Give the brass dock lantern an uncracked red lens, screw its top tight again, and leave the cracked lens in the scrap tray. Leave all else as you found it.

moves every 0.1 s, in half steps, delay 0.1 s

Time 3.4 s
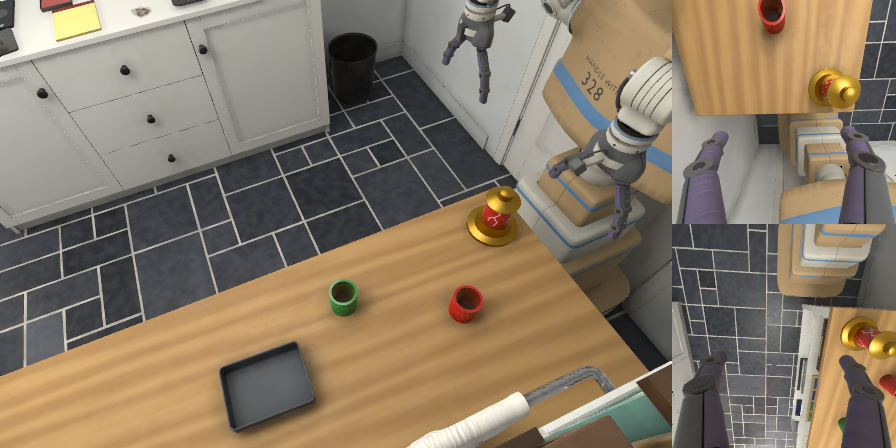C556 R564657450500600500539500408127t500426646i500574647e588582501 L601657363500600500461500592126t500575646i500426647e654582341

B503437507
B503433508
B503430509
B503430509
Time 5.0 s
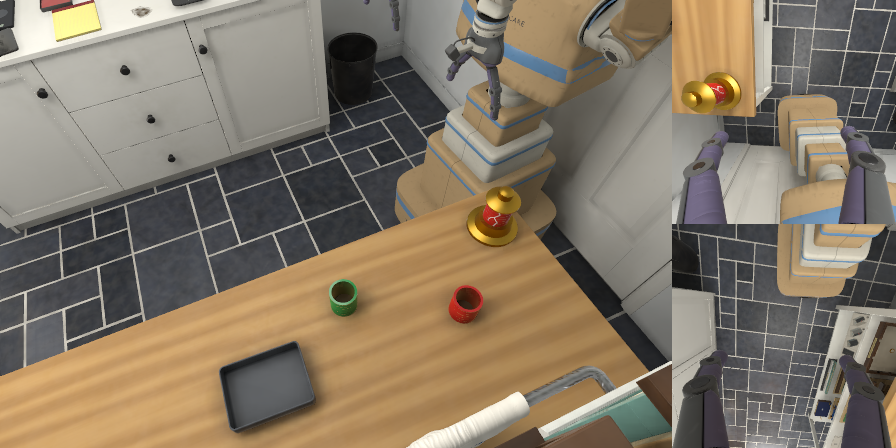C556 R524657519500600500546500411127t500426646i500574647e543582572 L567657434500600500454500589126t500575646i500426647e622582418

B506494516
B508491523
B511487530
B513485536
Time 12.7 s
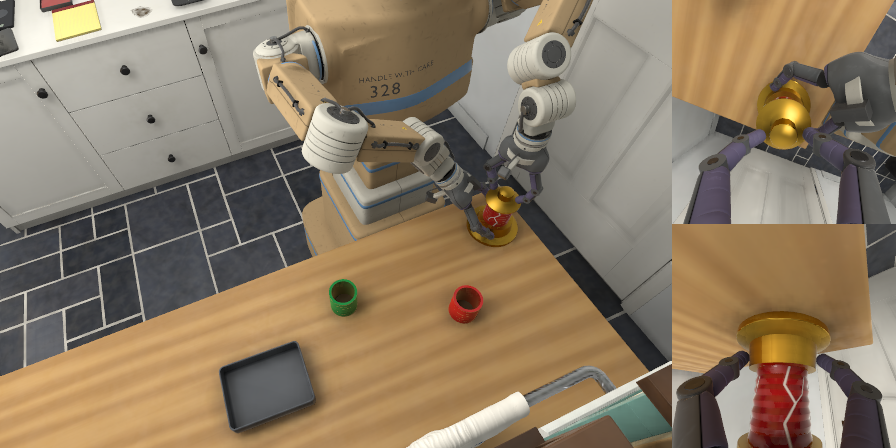C556 R581710390568571481527500596077t500452646i500545647e494628377 L583685389500600500425500566041t500529646i500472647e602595442

R501498502t500513500i500477497 Lt500491497i500513496
Rt500527496i500459489 Lt500482491i500529486
Rt500537493i500449482 Lt500471484i500544473
Lt500469483i500545471
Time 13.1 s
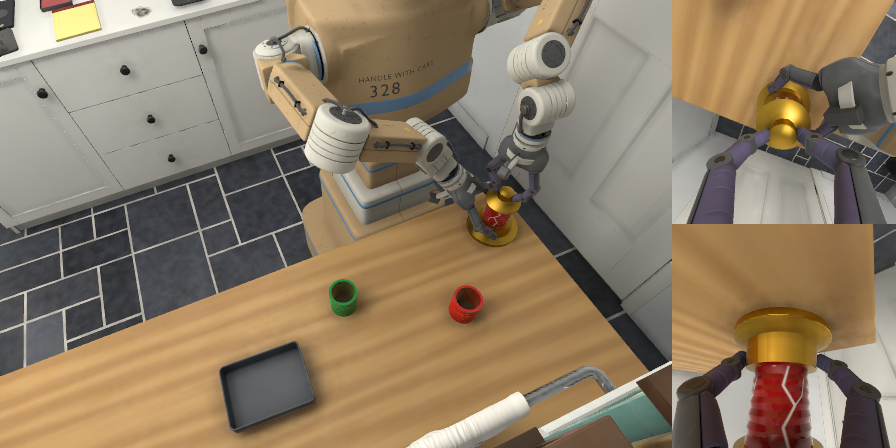C556 R582710390568571481527500596074t500452646i500542646e495629377 L583685389500600500425500566026t500521646i500479647e602595442

Rt500539491i500447480 Lt500468483i500546471
hold
hold
Ri500446479
L498494501
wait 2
L498494501500488500500
L498494501500476500500
L498494501500464500500
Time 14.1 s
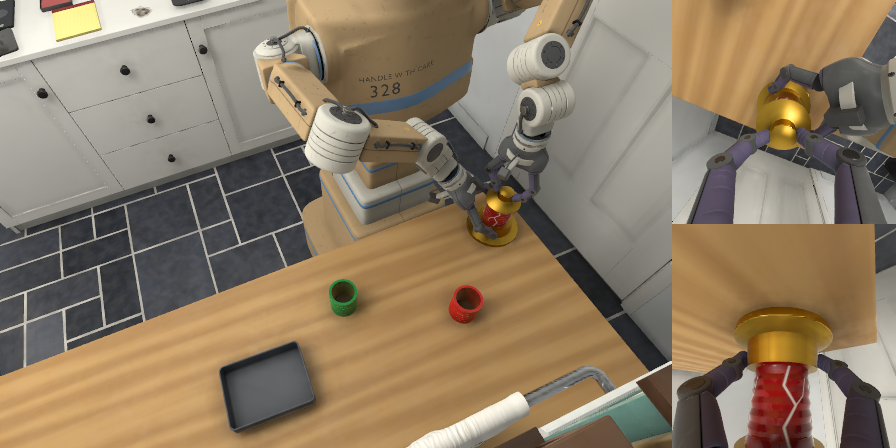C556 R582710390568571481528500596073t500453646i500542646e495629377 L583685389501600500423500564024t500520645i500479646e602595442

L498494501498454501500
L498494501497438499500
R498498501 L498494501499430498500
L499494498500444500500
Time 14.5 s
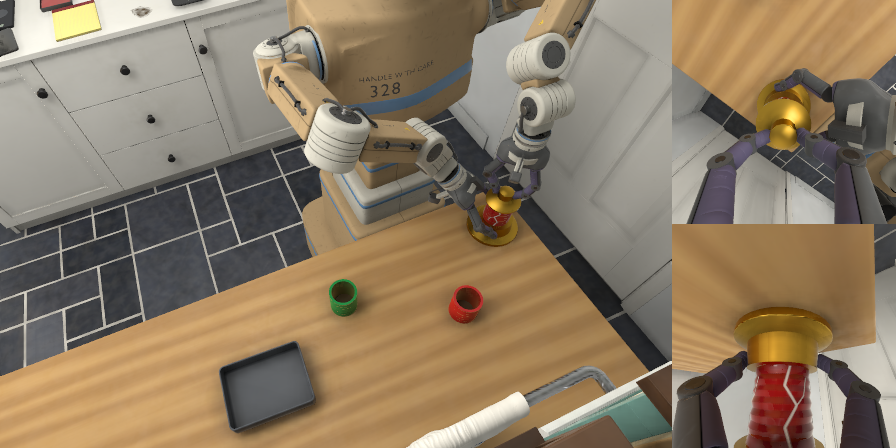C556 R582710390568571481527500596073t500453646i500542646e495629377 L583685390501600500407501536024t500520645i500479646e604597441

L499494498498462501500
L499494498498470501500
L502494499500472500500
L502494499499474498500
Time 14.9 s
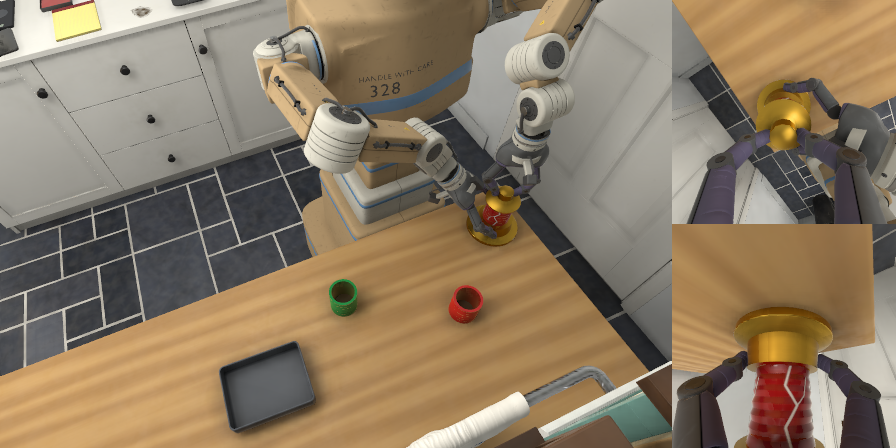C556 R582710390568571481527500596073t500454646i500542646e494629377 L583685390500600500400500505024t500520645i500479646e605598440

L502494499499468498500
L502494499499436498500
L504494498497404499500t500471485i500543474
L504494500497388499500t500476489i500536481
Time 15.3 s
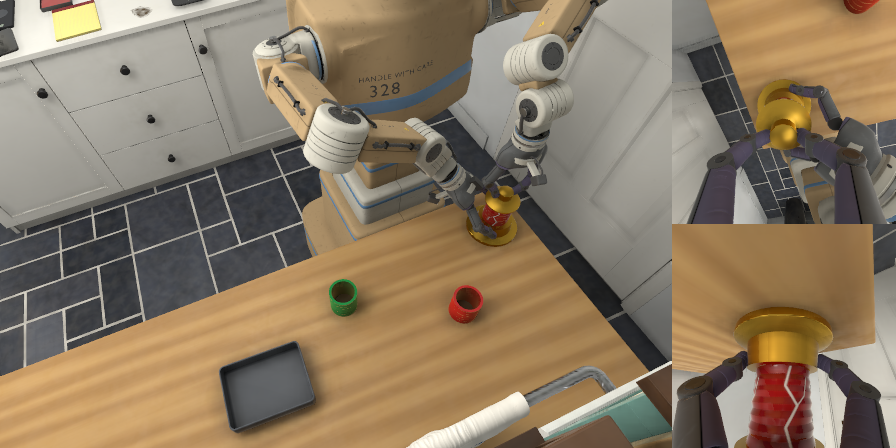C556 R582710390568571481527500596073t500454646i500542646e494629377 L582685390501600501403501476024t500520645i500480646e605600439

L504494500497384499500t500480492i500530486
L505494502500384500500t500483494i500526489e502510495
L506494504500382500500t500484494i500524490e496500500
L506494504499384498500t500485495i500521492e496498500
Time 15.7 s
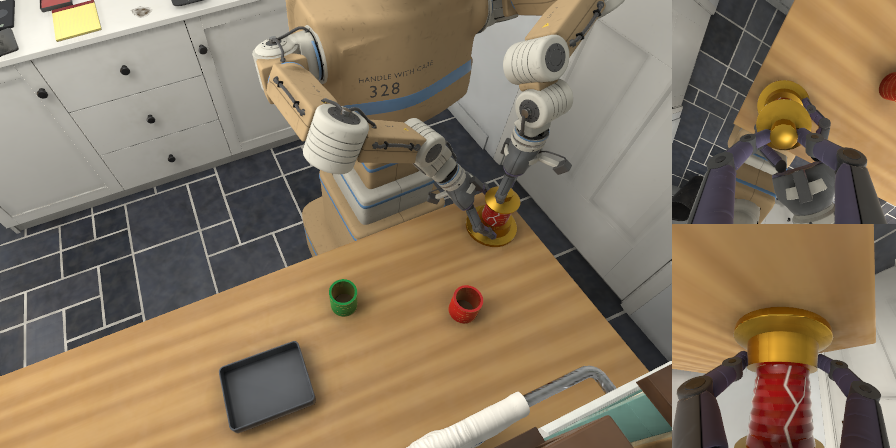C556 R581710390568571481527500596073t500454646i500542646e494629377 L582685389500600500461500408025t500521646i500480646e607603438

L506494504499384498500t500487495i500519493e497500499
L507496505499384498500t500488496i500517494e496502497
L507496505500382500500t500489496i500516494e497500499
L505496506500384500500i500515495e497500499
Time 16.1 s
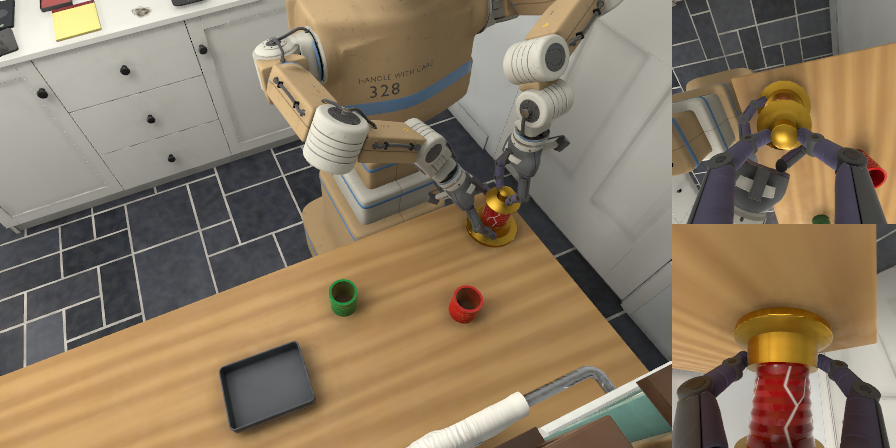C556 R581710390568571481527500596073t500454646i500542646e494629377 L582685389500600499533499405026t500522646i500480646e607603438

L506496508500384500500t500490497i500514495e497500499
L506496508502384499500e497502499
L507496510502384499500e497502499
R503498505500500500500 L504496509500386500500e497500499
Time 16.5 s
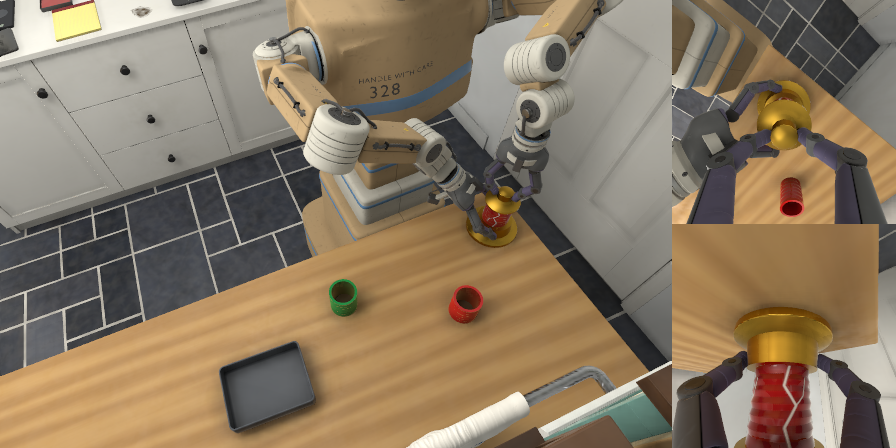C556 R582710389568571481527500596073t500453646i500542646e494629377 L582685388500600499592500462026t500522646i500479646e607603438

L503496510500382500500i500514495e499504498
L503496510500384500500e497506495
L502496508500384500500t500491497e498504496
L500496509500386500500e496502497
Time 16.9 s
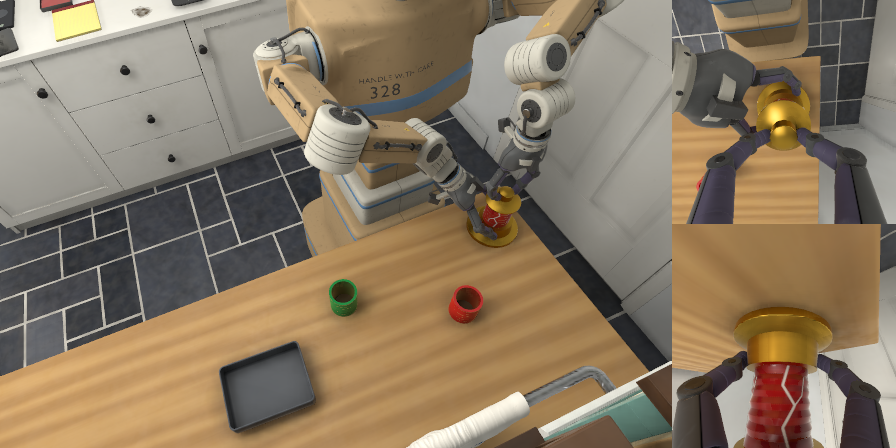C556 R582710389568571481527500596073t500453646i500542646e495629377 L583685388501600499585500552026t500521646i500478647e607603438

L500496509500384500500e496504497
L500496509501384502500e497502499
L497496508501392502500t500494498i500512496e498506496
L497496508500430500500t500498500i500504499
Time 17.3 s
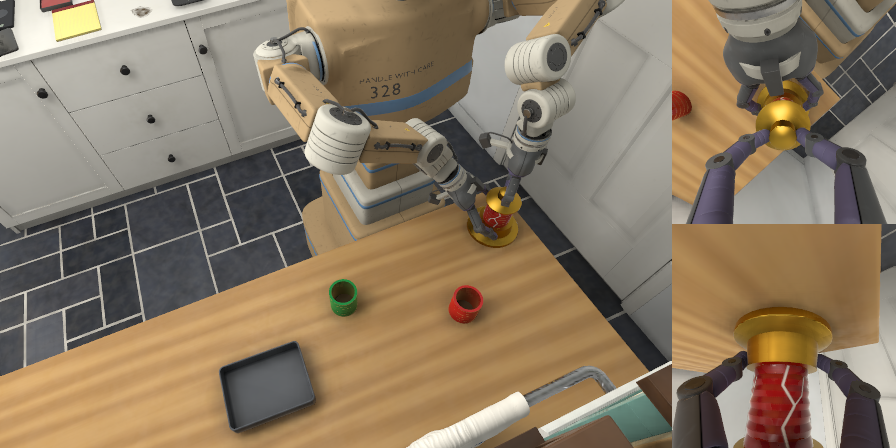C556 R582710389568571481527500596073t500453646i500542646e495629377 L583685389501600500529500596026t500520646i500478647e607603438

L499496507500472500500t500502500i500499500
L498496505t500504500i500498500
Lt500506500i500497500
hold
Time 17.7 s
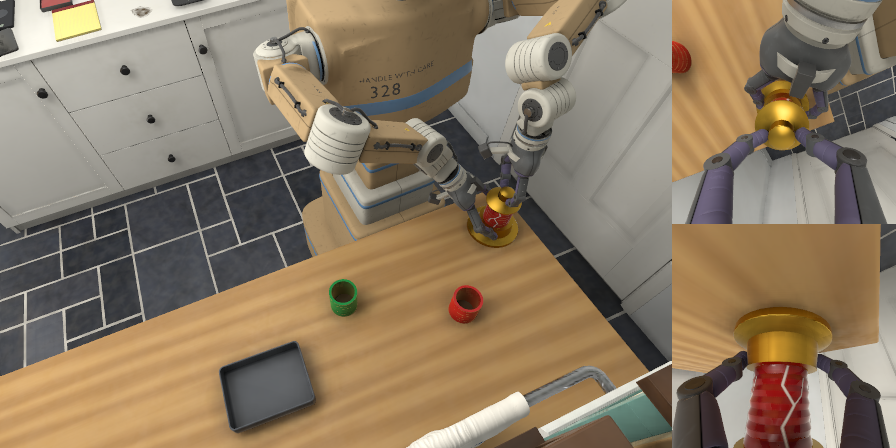C556 R582710389568571481527500596073t500453646i500542646e495629377 L583684389500600500498500600031t500522646i500475647e608603438

hold
hold
Lt500501500i500500499
L500500504
hold
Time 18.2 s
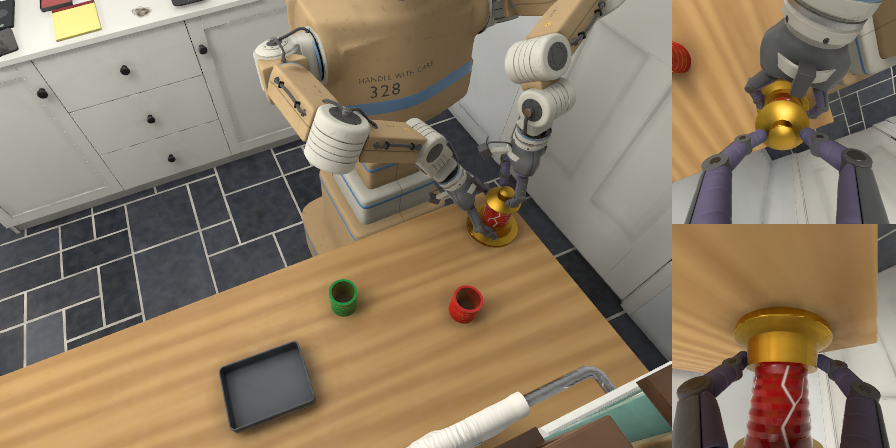C556 R582710390568571481527500596073t500453646i500542646e495629377 L583685389500600500498500600038t500527646i500473647e607603437

hold
hold
L501498502500546500500
L501498502500592500500
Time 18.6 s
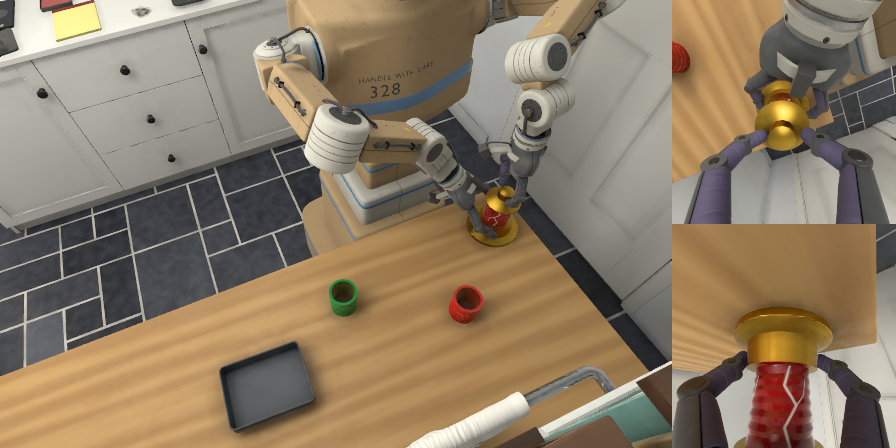C556 R582710390568571481527500596073t500453646i500542646e495629377 L583685389500600500502500600038t500527646i500473646e608603437

L500498504500610500500
L499498503500614500500e485480510
L499498503502616499500
L501496502500614500500
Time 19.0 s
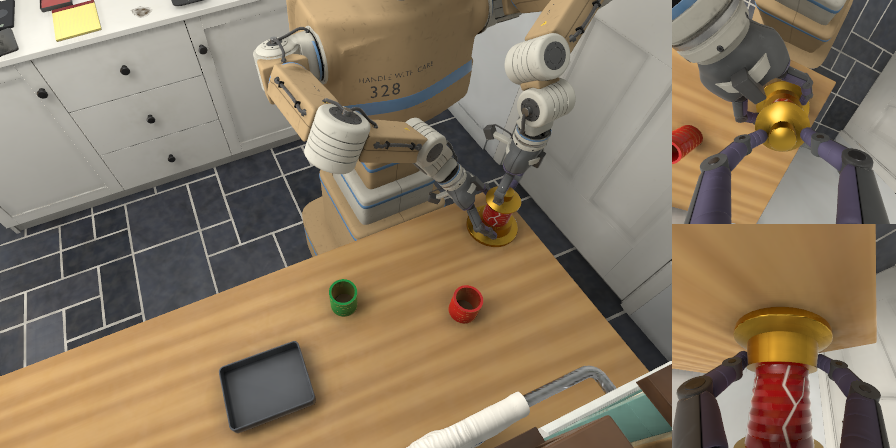C556 R582710390568571481527500596073t500453646i500542646e495629377 L583685389501600500574500567038t500527646i500473646e606600439

L501498502500612500500
L501498502500612500500
L499498503500612500500e492496502
L500498504503612501500e496502497
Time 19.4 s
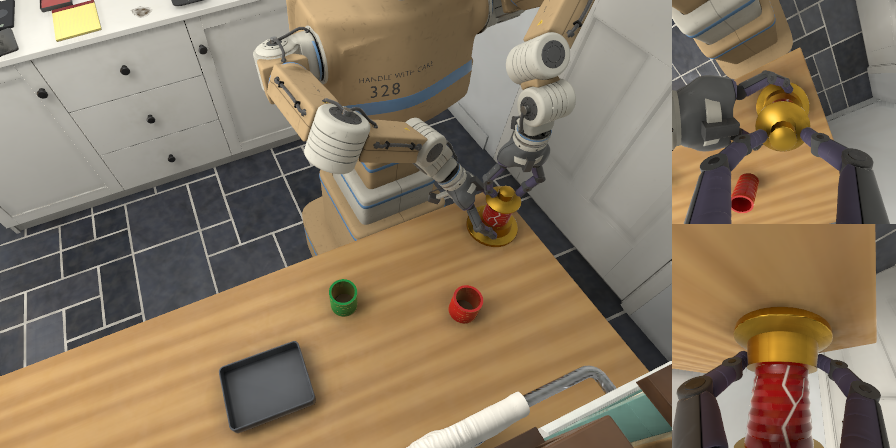C556 R582710390568571481527500596073t500454646i500542646e495629377 L583685389501600500600499491038t500527646i500473646e603596441

L499498503503614501500e496504497
L500498500500614500500e496504497
L501498502500612500500e500506496
L501496502500614500500e500504496
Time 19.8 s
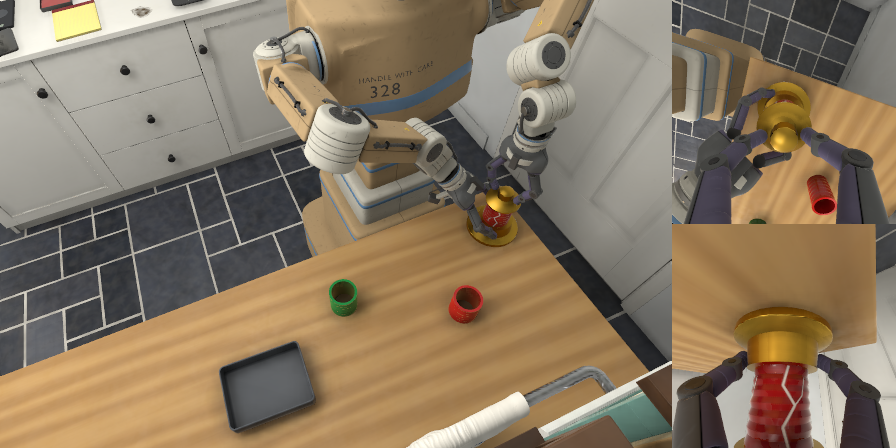C556 R582710390568571481527500596073t500454646i500542646e495629377 L583685389500600500559500420038t500527646i500473646e603596442

L499496503500614500500
L499498503500614500500e497502499
L499498503500612500500e502508495
L499498503500614500500e502508495
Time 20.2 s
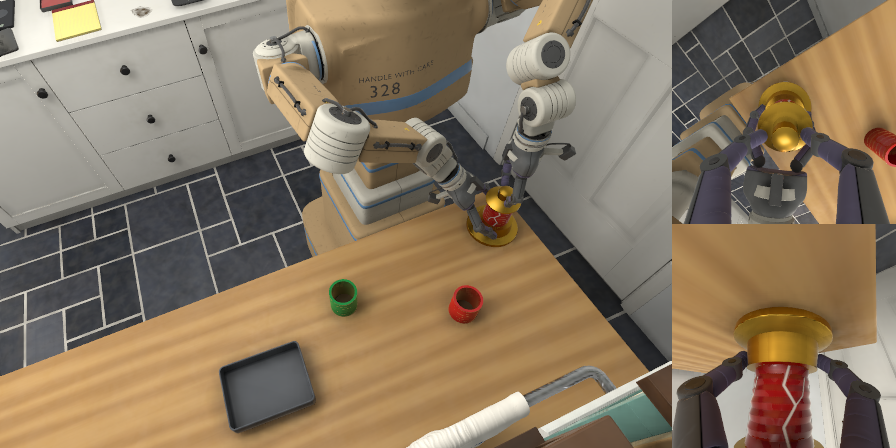C556 R582710390568571481527500596073t500453646i500542646e495629377 L583685389501600500481500402038t500527646i500473646e602595442

L501496502500616500500
L499498503500614500500e497502499
L499498503500612500500e500506496
L499498503500612500500e500506496
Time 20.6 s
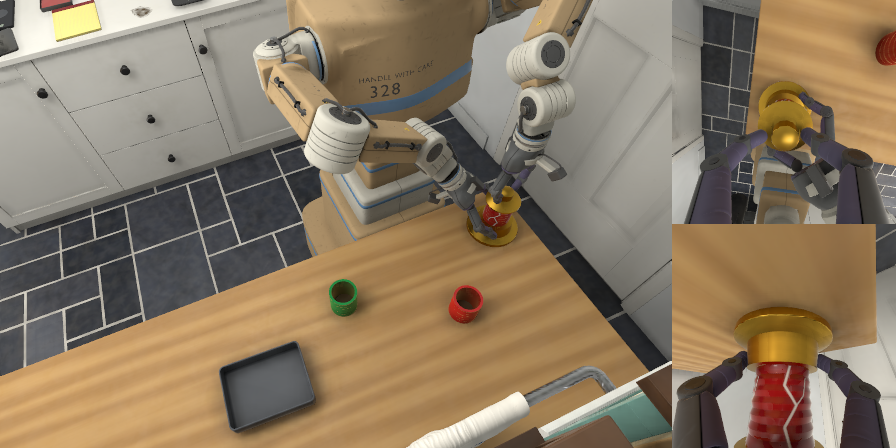C556 R582710390568571481527500596073t500453646i500542646e495629377 L583685389501600500414500449038t500527646i500473646e602595442

L501496502502616499500e498504496
L502496504502614499500t500495500i500505500e498504496
L499498503501614502500e498504496
L499498503501608502500t500495500
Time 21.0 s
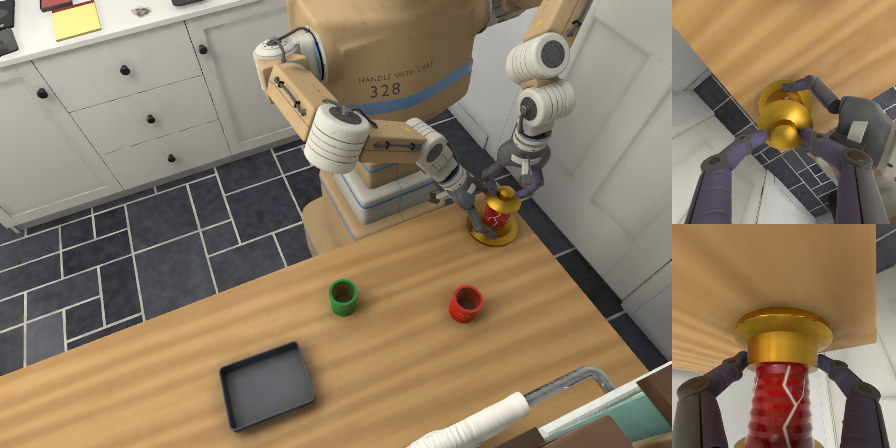C556 R582710390568571481527500596073t500453646i500542646e495629377 L583685389501600500404501530034t500525646i500475646e602596442

L501498502500568500500t500499500i500501500
L499498503500518500500t500491497i500512496
L499498503500456500500t500481492i500526489
L501496502500410500500t500474488i500536482
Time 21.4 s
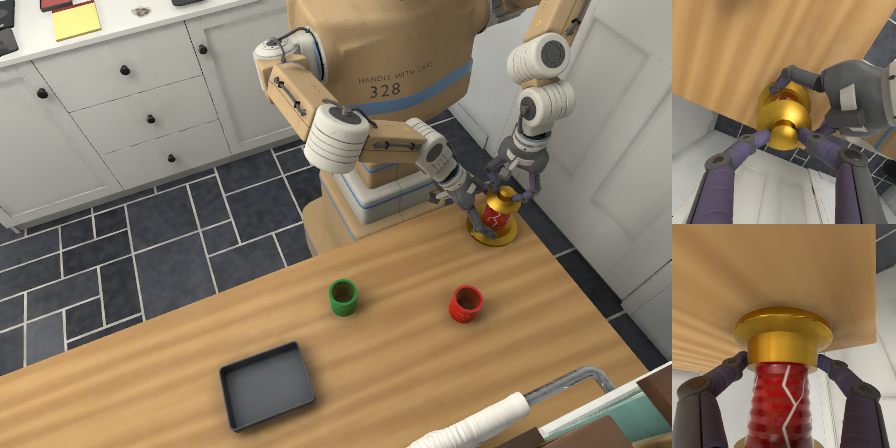C556 R582710390568571481527500596073t500453646i500542646e495629377 L583685389501600500416500554026t500521645i500479646e602595442

L501496502498390501500t500476489i500534483
L501496502497388499500t500475489i500533484
L501496502499388498500t500477490i500531485
L502496499499384498500t500478491i500529487
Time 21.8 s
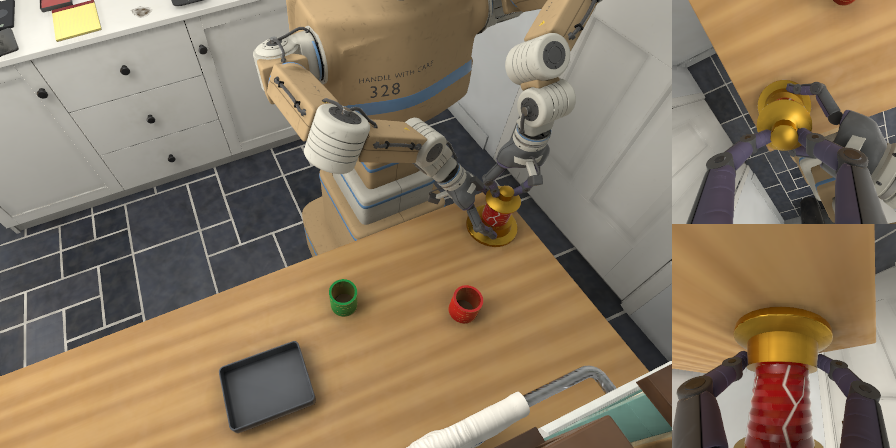C556 R582710390568571481527500596073t500454646i500542646e495629377 L583685389500600500401500486025t500521645i500480645e605598440

L503496501499384498500t500479491i500528487
L503496501497384499500t500479492i500528488
L504496500497384499500t500480492i500527488e505514491
L504496500499384498500e496504497
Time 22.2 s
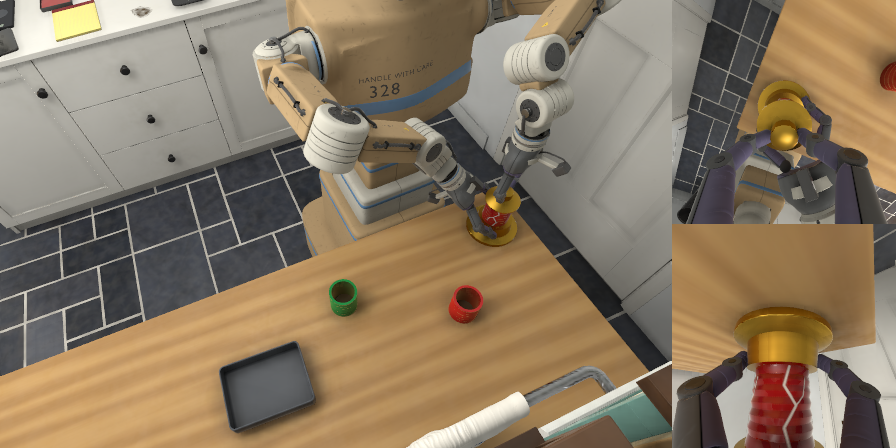C556 R582710390568571481527500596073t500454646i500542646e495629377 L582685389500600500444500417025t500521645i500480646e607602438

L505496502500384500500e495500498
L505496502500386500500i500526489
L506496504499384498500e499504498
L506496504499386498500e496498502
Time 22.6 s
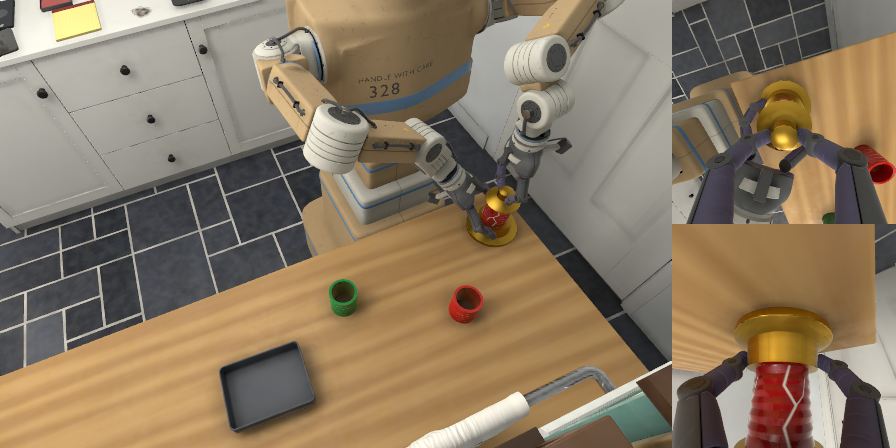C556 R582710390568571481527500596073t500454646i500542646e495629377 L582685389500600500524500403025t500521645i500480646e607604437

L507496505499384498500e498498501
L505496506499384498500t500481493e499502498
L505496506500384500500e497500499
L503496507500386500500i500525489e497500499
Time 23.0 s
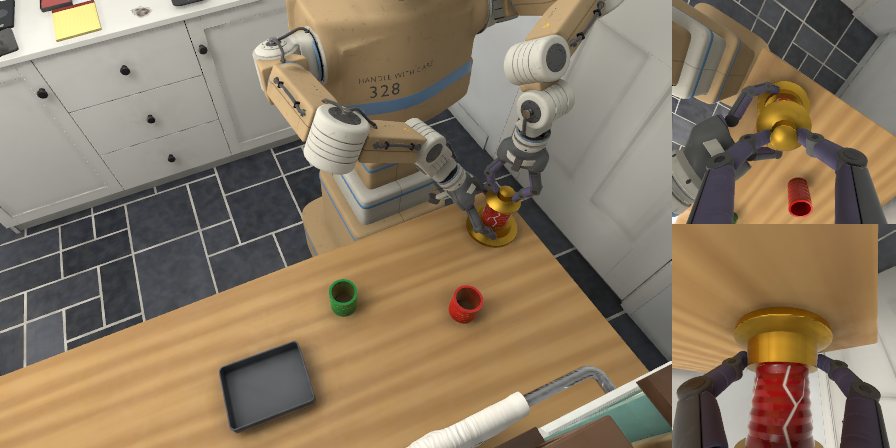C556 R582710389568571481527500596073t500453646i500542646e495629377 L582685388500600500593500462025t500521646i500479646e607603438

L504496509500384500500t500482493e499502498
L503498507500386500500t500483493i500524490e499502498
L502498508500386500500e497502499
L502496508499386498500t500484494i500523491e495502498
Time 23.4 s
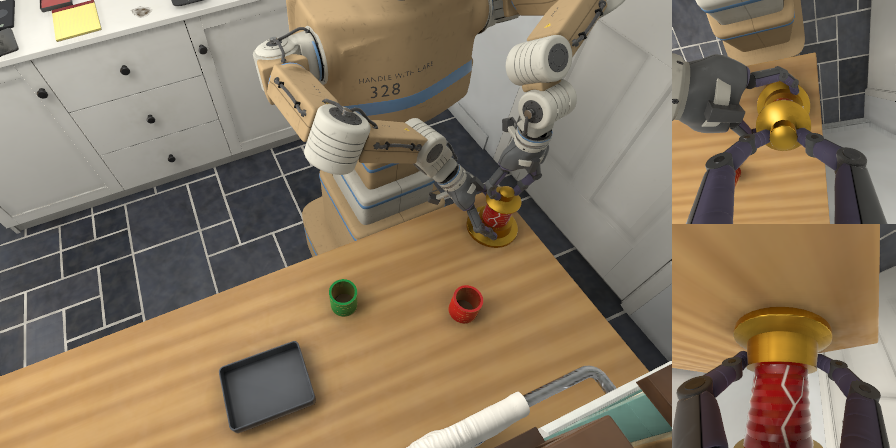C556 R582710389568571481527500596073t500453646i500542646e495629377 L583685388500600500594500535025t500521645i500479646e607603438

L500496509500386500500e496502497
L500496509500386500500i500524490e496502497
L499496507500386500500e496504497
L499496507500396500500t500488496i500519494
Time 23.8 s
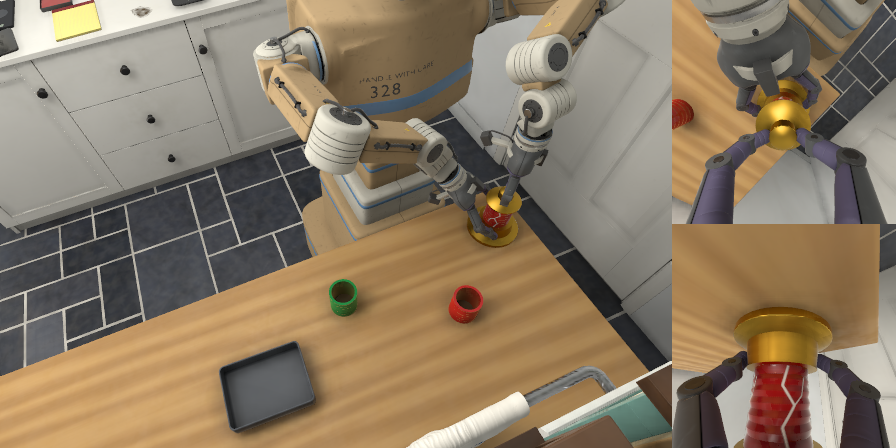C556 R582710389568571481527500596073t500453646i500542646e495629377 L583685389501600500527500596025t500520645i500478646e607603438

L498496505500432500500t500496499i500507499e497508495
L498496505500472500500t500501500i500499500
Lt500503500i500497500
Lt500504500i500496500
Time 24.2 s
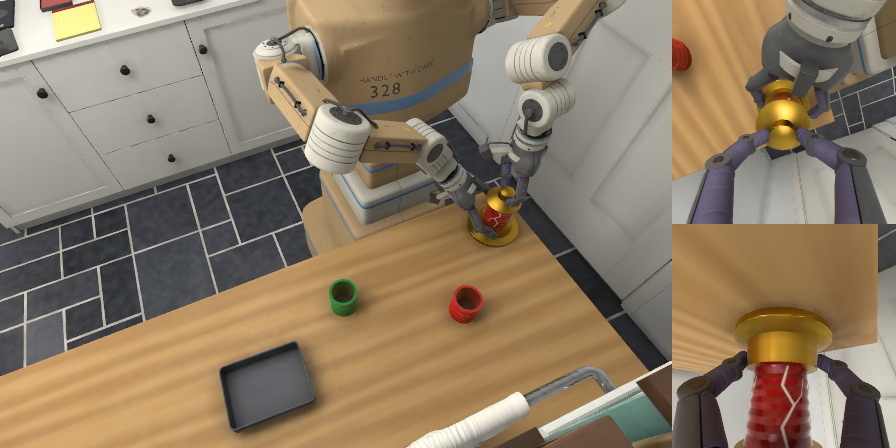C556 R582710390568571481527500596073t500453646i500542646e495629377 L583685389501600500496500600029t500522646i500476647e608603437

hold
Lt500503500i500499500
L499498503500508500500t500502500
L499498503500546500500t500502500i500499500
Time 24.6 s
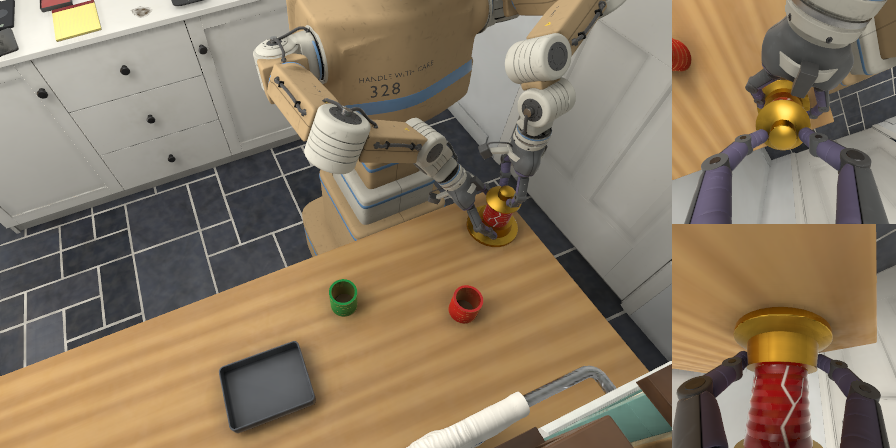C556 R582710390568571481527500596073t500453646i500542646e495629377 L583685389501600500497500600036t500526646i500474647e608603437

L499498503500588500500
L499498503501610502500e485480510
L501498502503614501500
L501498502502614499500
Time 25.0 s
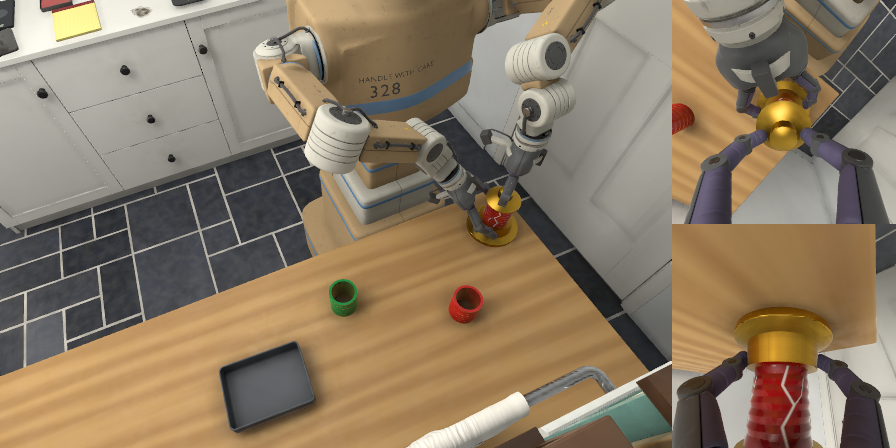C556 R582710390568571481527500596073t500453646i500542646e495629377 L583685389500600500557500582038t500527646i500473647e606601439

L499498503500616500500
L499498503500612500500
L499498503500614500500
L499498503501614502500e494498501
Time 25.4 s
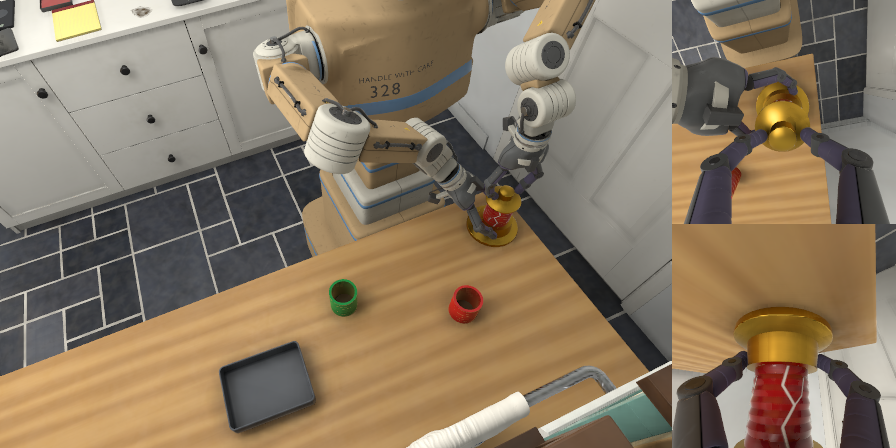C556 R582710390568571481527500596073t500454646i500542646e495629377 L583685389501600500599499513038t500527646i500473647e603597441

L499498503501614502500e501504497
L501498502500614500500e500506496
L501498502500616500500
L499498503500616500500e498504496
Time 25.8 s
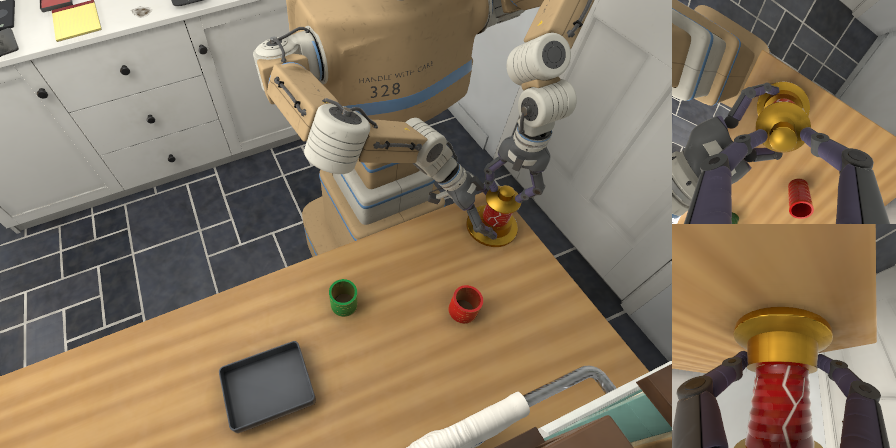C556 R582710390568571481527500596073t500454646i500542646e495629377 L583685389500600500576500435038t500527646i500473647e603596441

L499496503500614500500e502508495
L499498503500612500500e500506496
L499498503500612500500e496502497
L499498503500614500500e496502497
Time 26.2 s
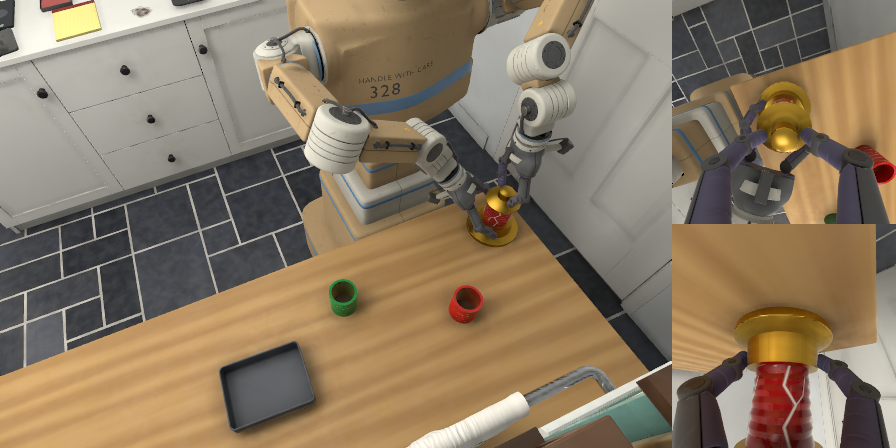C556 R582710390568571481527500596073t500454646i500542646e495629377 L583685389500600500491500400038t500527646i500473647e603596442

L500498504500612500500e498504496
L501498502500614500500e498504496
L501496502500614500500e498504496
L499496503500616500500e498504496
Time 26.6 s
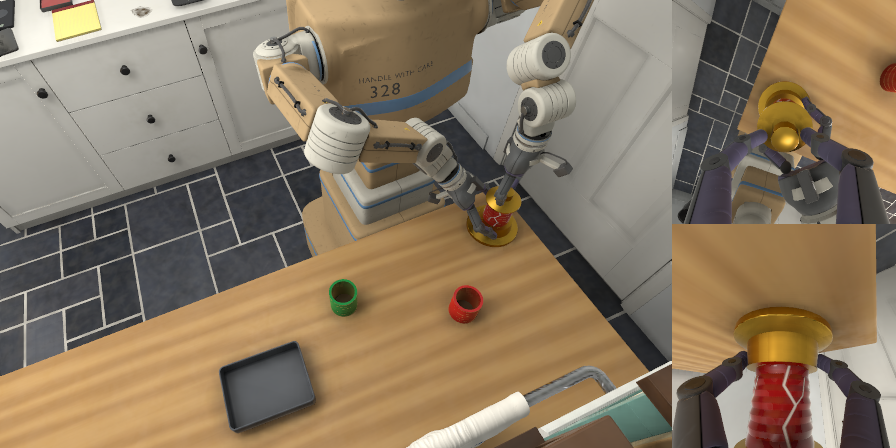C556 R582710390568571481527500596073t500453646i500542646e495629377 L583685389500600500427500432038t500527646i500473647e603596442

L499498503500612500500e498504496
L499498503500612500500e496502497
L499498503502614499500t500495500i500505500e496504497
L501498502502616499500
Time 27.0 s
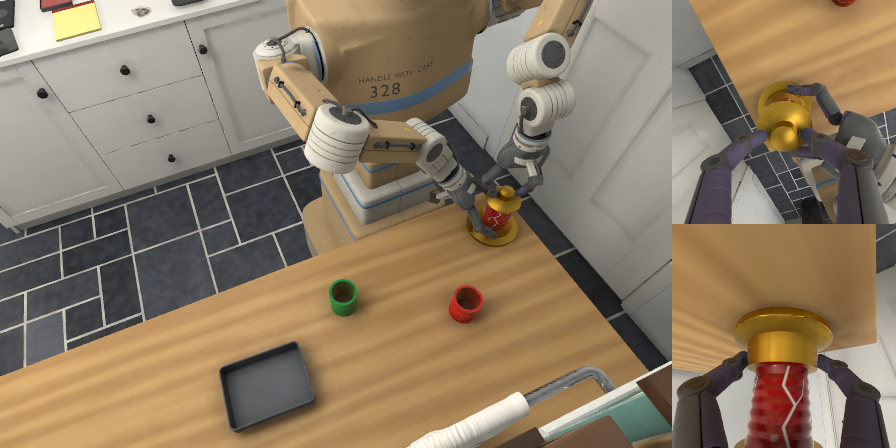C556 R582710390568571481527500596073t500453646i500542646e495629377 L583685389501600500400501507038t500527646i500473647e602596442

L501498502500608500500t500495500i500505500
L500496504500568500500t500497499i500504499
L500496504500516500500t500488496i500517494
L501498502500456500500t500480492i500528487
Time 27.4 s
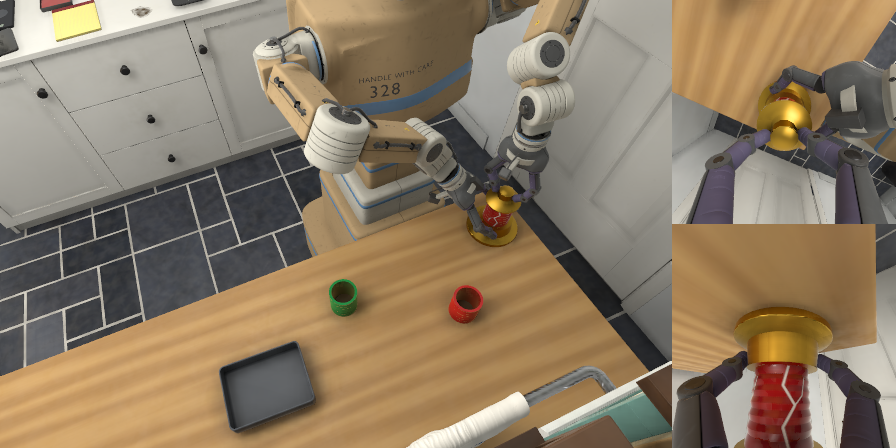C556 R582710390568571481527500596073t500453646i500542646e495629377 L583685389501600500423501564029t500523646i500478647e600594443

L501498502498410501500t500479491i500530486
L501496502498390501500t500478491
L501496502498384501500
L500496500500386500500i500528487
